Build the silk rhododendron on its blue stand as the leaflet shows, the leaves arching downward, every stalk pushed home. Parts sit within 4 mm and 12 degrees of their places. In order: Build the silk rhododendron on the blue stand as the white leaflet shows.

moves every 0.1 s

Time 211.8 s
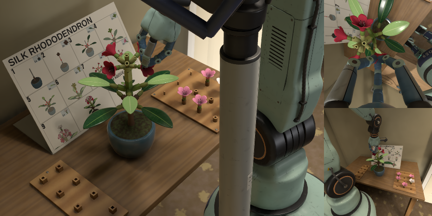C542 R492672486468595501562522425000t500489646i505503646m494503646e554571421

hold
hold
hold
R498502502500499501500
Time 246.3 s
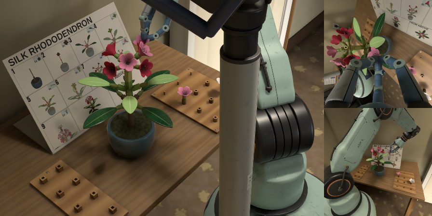C542 R488679529463577447557563552000t500492646i506504646m494505645e534599484

R459454478503496490500
R461456475504498488500
R463461471504501485500
R467470467504505483500
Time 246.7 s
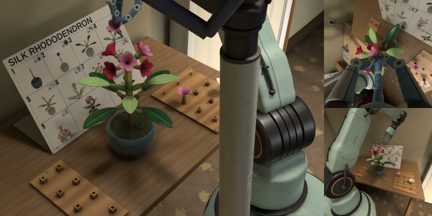C542 R471661518480585452566548557000t500492646i506504646m495504645e525593473

R473482466504508483500
R480492467503511484500
R488501470503512486500
R495507474503511489500i491489492
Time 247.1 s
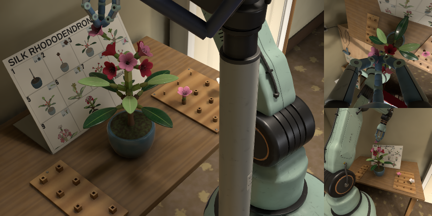C542 R463657504495591458583527549000t500492646i506504646m495504645e521589463

R503513479502509492500
R509516486501506494500
R509513493501503497500
R507508498500501499500
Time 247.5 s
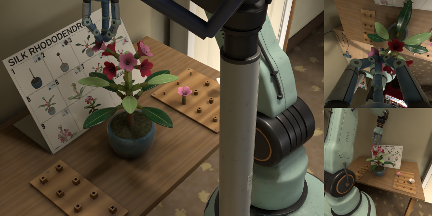C542 R465662498500592461590518541000t500492647i506504646m495504645e522586459

R504504500
R501501501
hold
hold
Rt499513493i492488493
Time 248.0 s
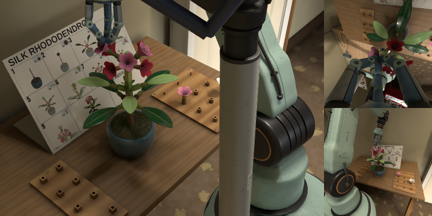C542 R466663498500592461590518541000t500492647i506504646m495504645e522586459

hold
hold
R501501501498502502500
R503503501496504503500
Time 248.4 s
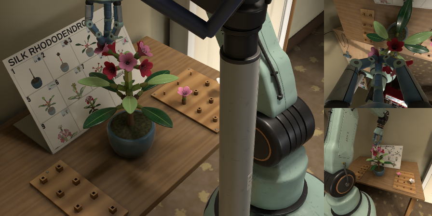C542 R466664498498592460590519539000t500492647i507504646m495505645e523586459

R505503502495505504500
R505503502495504504500
R505504501497502503500
R505505500499501501500
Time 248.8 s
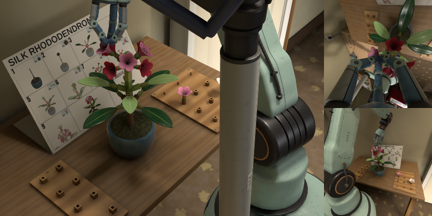C542 R468665498491589454591526533000t500492647i507504646m495505645e525586460

R503504500
hold
hold
Rt499513493i493489494m510491492
hold
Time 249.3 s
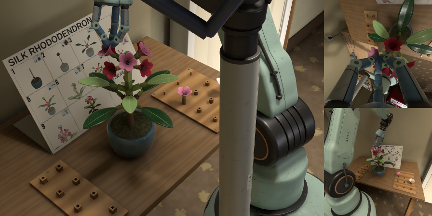C542 R469666498491589454591526533000t500492647i507504646m495504645e525586460

hold
hold
R502502501499501499500
R504505501498503497500
R504506501499503497500
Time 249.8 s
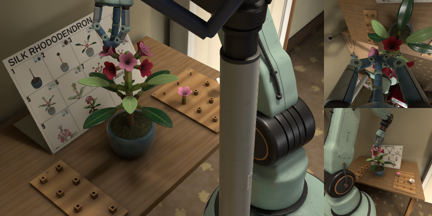C542 R469667499492588454592525531000t500492647i507504646m495504645e525586461

R504506501500501498500
hold
R500500500500500499500t499510495i494493496m508492494
Rt500504498i498497498m503497498
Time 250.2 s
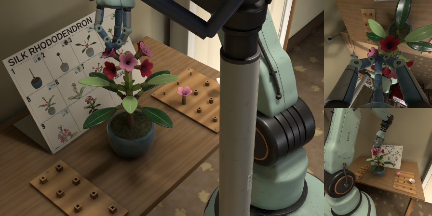C542 R471668499493588453593523529000t500492647i507504646m495504645e524586462

Rt500499500i501501500m499501500
Rt500497500i503501500m497502500
Rt500495500i504502500m496502500
Rt500491499i507504500m493503501
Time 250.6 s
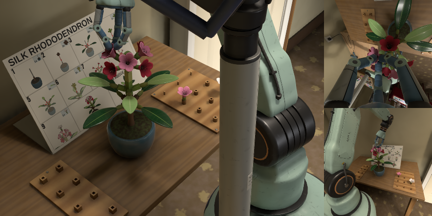C542 R471668499493588453593522529005t500488647i509505646m492506645e524586462

Rt500493499m493503501
Rt500497500
Rm497501501
hold
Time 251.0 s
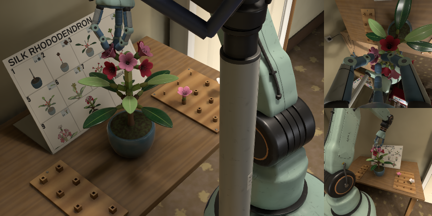C542 R471668499493588453593522529019t500482647i515508646m486509646e524586462

hold
R498493503
R496487505
R495485505
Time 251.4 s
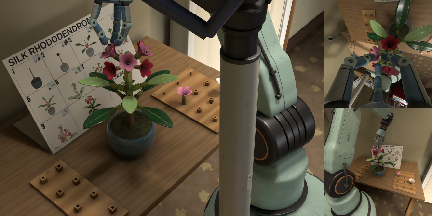C542 R470665500493588453593522529019t500482647i515509646m485509646e524587462

R495486505
R499488510501501500500
R505491518503502500500t500494500i505503500m495503500
R515504529508504499500t500485500i513508500m486507500
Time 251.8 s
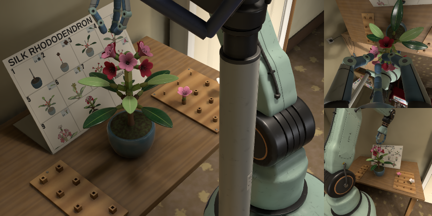C542 R470660507493590457594521528025t500479647i518510646m483510646e524588463

R522519537512505498500m487507500
R528531539513507497500
R532539539513508496500
R535544535512508496500
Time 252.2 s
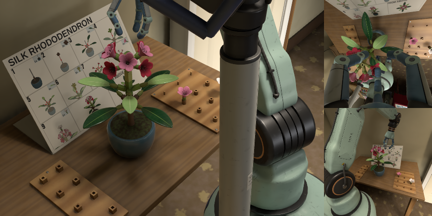C542 R481672522493596472597513522049t500467647i528516646m472516646e527588467

R536547531511509496500
R537549526510510496500
R538552522509509496500
R538554518508509497500
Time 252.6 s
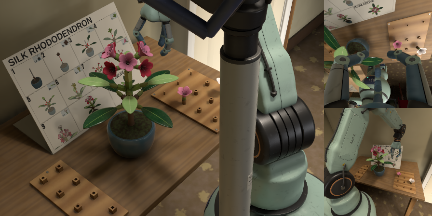C542 R499697535496599488600505508050t500467647i528517646m471516647e530591472

R538555514508509497500
R537556510507508497500
R534556506507507497500
R527552503506505498500
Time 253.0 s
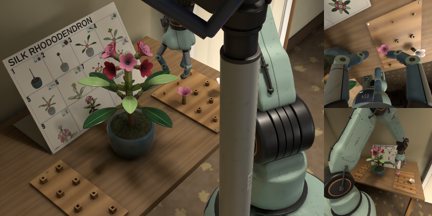C542 R512718539498600496600502498050t500467647i528517646m471516647e532596480

R520546500504503499500
R511532499502502499500
R504517499
R501507499
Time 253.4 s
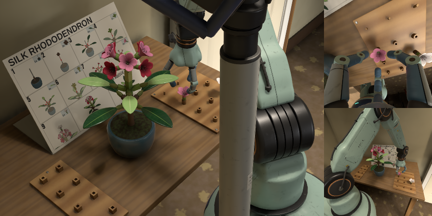C542 R518732539499600500600501495050t500467647i528517646m471516647e532602486

hold
hold
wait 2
R500510500
R500519500t500501500m501500500
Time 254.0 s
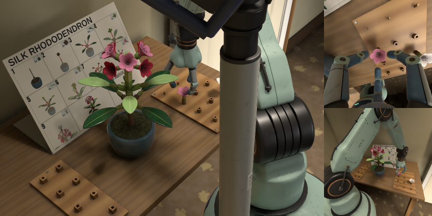C542 R518733539499600500600501495050t500467647i528517646m471516647e532603487

R500519500t500505499i496497499m505497499
R500514500t500504500i497498500m504498500
R500510499t500503499m503498499
R500508499t500506498i493496498m507496498
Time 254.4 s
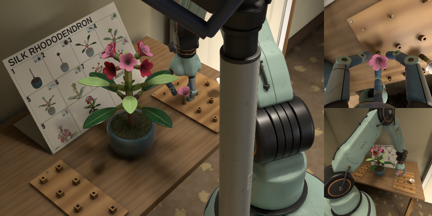C542 R518741539500600500600500495042t500471646i526515646m475514646e531607490

R500507500t500503500i497498500m503498500
R500507500t500502500i498499500m502499500
R500507500t500501501i499500501m501500501
R500506500t500505501i496498501m504498501
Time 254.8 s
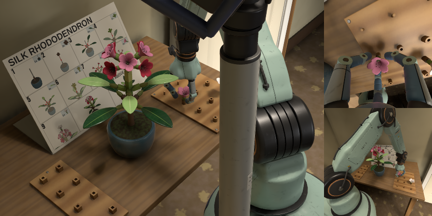C542 R518744539500600500600500495034t500475646i522513646m478513646e531609492

Rt500504499i495497499m505497499
Rt500503500i498498500m502498500
R500500500t500504500i497498500m503498500
Rt500503501m502499501
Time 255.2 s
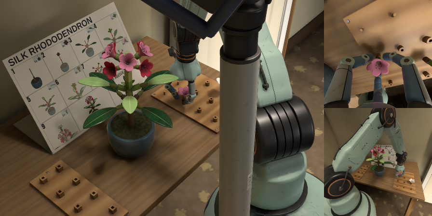C542 R518744539499600500600501495025t500480646i518510646m482510646e530609492

Rt500504501i497498501m503498501
Rt500504500i496498500m504498500
Rt500505500i496498500m504498500
Rt500505500i495498500m505497500
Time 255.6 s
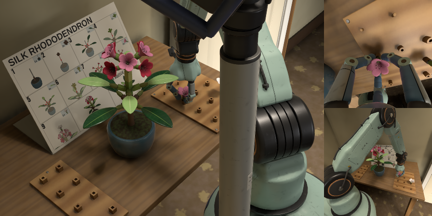C542 R518745539499600500600501495017t500484647i515508647m485508647e530609492

Rt500505500i496498500m504498500
Rt500505500i496497500m505497500
Rt500502499i499499499m501499499
Rt500505497i493496496m507496496
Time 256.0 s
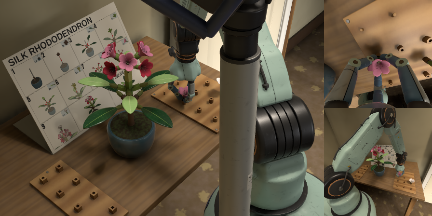C542 R518744539499600500600501495009t500489647i512507647m489507648e530609492

Rt500509495i488493492m512493492
Rt500512493i485491490m516491490
Rt500511494i485492491
Rm515492491
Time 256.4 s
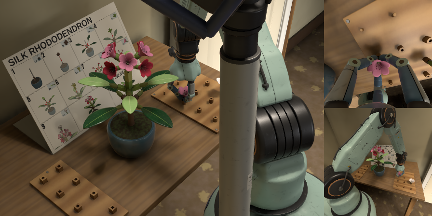C542 R518745539499600500600501495006t500490646i511506646m490506646e530609492

hold
Ri486492492
hold
R500499500
R500494500
R500487500
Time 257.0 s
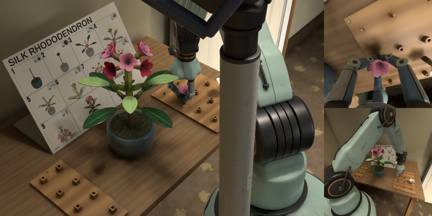C542 R518743539499600500600501495006t500490646i511506646m490506646e531609492

R500482500
R498478500499499499500
R491467500497496500500
R482458499494494500500
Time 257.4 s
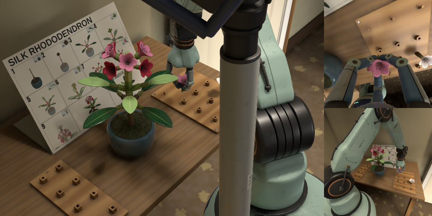C542 R516733539500600498600500498006t500490646i511506646m490506646e531603487

R474453496491492500500
R469452494489490500500
R467451492489490501500
R468451490488491502500
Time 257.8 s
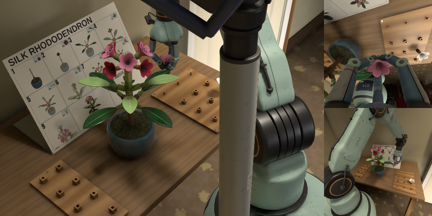C542 R504712536501599484599501511006t500490646i511506646m490506646e529598481

R469451488488493502500
R469451486487495502500
R469451482487495501500
R470453479487495501500
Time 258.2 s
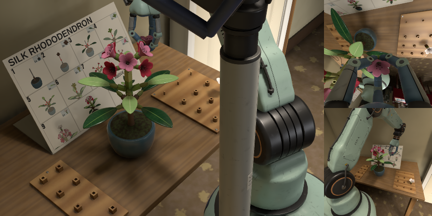C542 R489687528501594466598506520006t500490646i511506646m490506646e525597478

R472454475486494501500
R474457472486493500500
R479465472487493499500
R484475474489493499500
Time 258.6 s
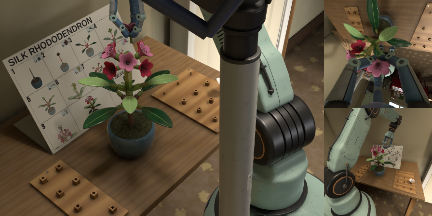C542 R479670516506586450595510529006t500490646i511506646m490506646e521597476

R490487476492495499500
R494498480495497500500
R498503486
R500504492
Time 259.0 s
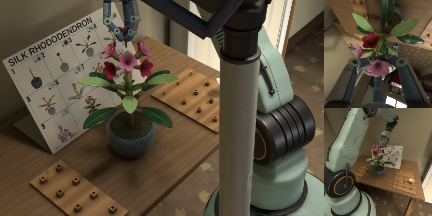C542 R477669508508583445594512532006t500490646i511506646m490506646e519596473

R500503497
hold
hold
hold
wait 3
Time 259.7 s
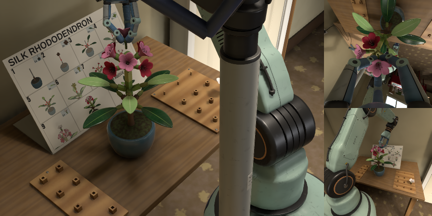C542 R477669508508583445594512532006t500490646i511506646m490506646e519596473

R501503498498500500500
R502506495497500500500
R502507495496500500500
R501506495496500500500
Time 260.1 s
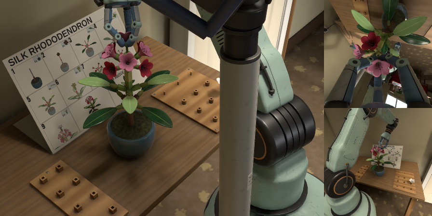C542 R478671506508581442594513531006t500490646i511506646m490506646e519596473

hold
Rt500510495i485493492m515493491
R500500500
hold
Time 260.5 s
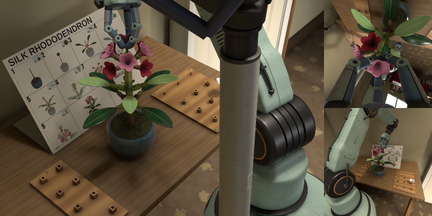C542 R478672506508580440594514531006t500491646i511507646m490506646e519597474

hold
hold
hold
R500503498499501499500
R500506496498501499500
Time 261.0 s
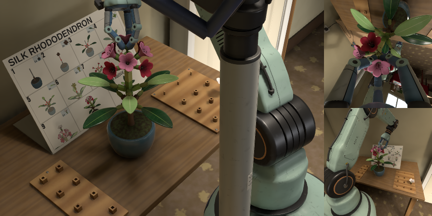C542 R478673505508579439594513530006t500491646i511507646m490506646e519597474

R500507496497501499500
R501506496497501500500
hold
Rt500507497i488494494m512495494
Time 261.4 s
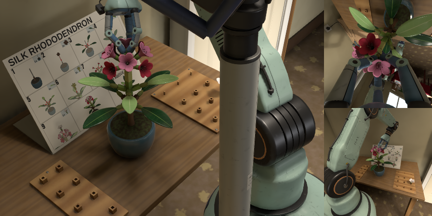C542 R478675504508577437595514529006t500491646i511507646m490506646e519598475

Rt500502499i496498498m504498498
Rt500499500i501501500m499501500
Rt500497500i503502500m497502500
R500500500t500495500i504502500m496502500
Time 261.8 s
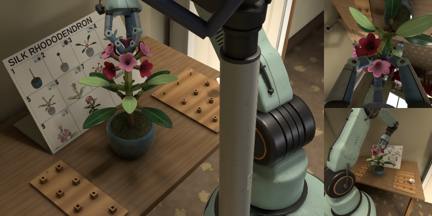C542 R478675504508577437595514529010t500489646i512508646m488507646e519598475

Rt500488500i509505500m491505500
Rt500490500i507504500m493504500
Rt500494500i504502500
hold
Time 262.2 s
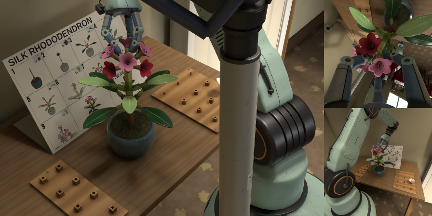C542 R478675504508577437595514529029t500478646i520512646m481511646e519598475

hold
R500499503t500495500i504502500m496502500
R500498507t500493500i506503500m494503500
R501496508t500492500i507504500m493504500
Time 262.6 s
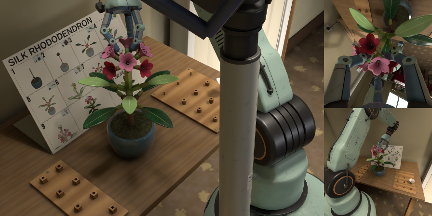C542 R478674506508577437595514529039t500472646i524514646m477514646e518599476

R501494507
R501493505t500493500i506504500m493504500
R500493505t500494500i505503500
R499492506t500495500i505503500m495503500
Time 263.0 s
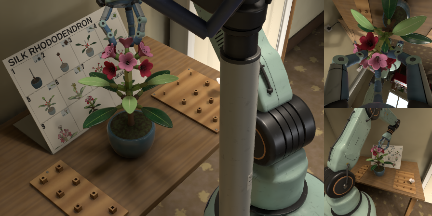C542 R478671508508577437595514529053t500465646i529517646m470517646e519599477

R497489507
R497488507
R497488507
R497491512501501499500
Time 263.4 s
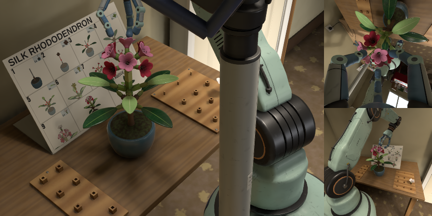C542 R477666512508577437595514529059t500463646i532519646m467519646e518601478

R498497518503502498500t500505500i495497500m505497500
R505508526505504494500t500511500i490494500m510494500
R513520532506506489500t500511500i490494500m510494500
R522532534506508484500t500512500i490494500m510494500
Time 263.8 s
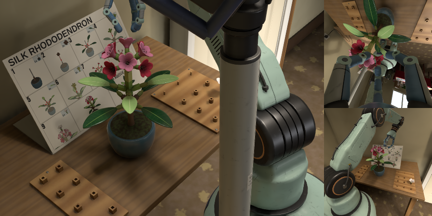C542 R481671524513581442597500522038t500474646i523514647m476514646e517608484

R528541533507509480500t500511500i490494500m510494500
R533545530507509478500t500503499i496497499m504498499
R536546528508509478500t500503500i497498500m503498500
R538547528509508478500t500503499i496498498m503498498
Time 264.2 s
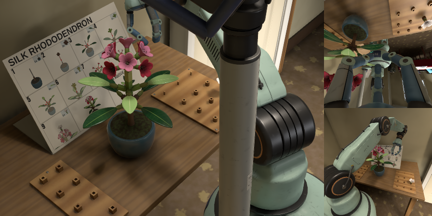C542 R496690537531579448594468507023t500481646i517510646m483510646e516621494

R538545527509507478500t500508497i491495496m509495496
R539545526510506479500t500501500i498499500m501499500
R540545525511505479500t500503499i496497498m504498498
R543544525512504479500t500498501i502501501m498501501
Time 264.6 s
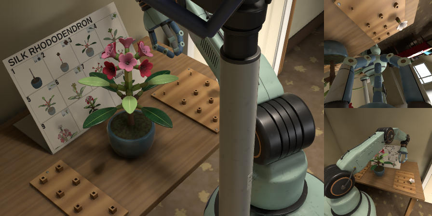C542 R513710548551573455580440492012t500485645i512506644m488507644e517635501

R544544524512503480500t500503499i495497498m505498498
R545543521512502481500t500499501i501501501m499501501
R546542517511501482500t500503499i495498498m504498499
R542538510509500486500t500496502i504503503m495503503
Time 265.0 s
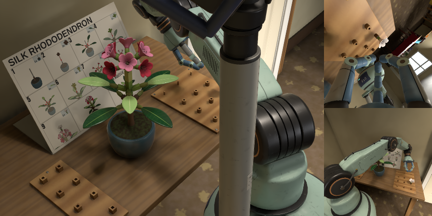C542 R531726556566565463562425479010t500486645i510506644m489507644e520650506

R534531503507500491500t500497502m496502503
R523519499504499495500i505503503
R512510497
hold
